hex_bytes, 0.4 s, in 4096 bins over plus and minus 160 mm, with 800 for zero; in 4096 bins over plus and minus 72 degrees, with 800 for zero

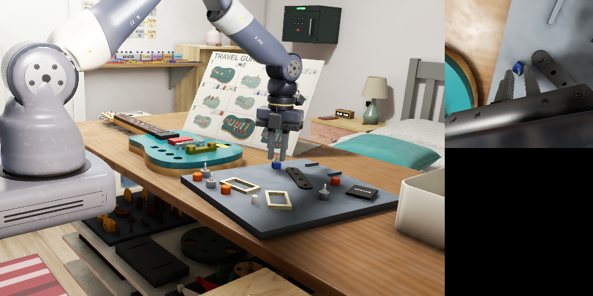R 153 301 1064, 0 100 0, 92 0 -40, 20. Base. Camera 354, 1 26 97, 100 -4 0

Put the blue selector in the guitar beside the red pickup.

7F88067FE800800800FE4800800800
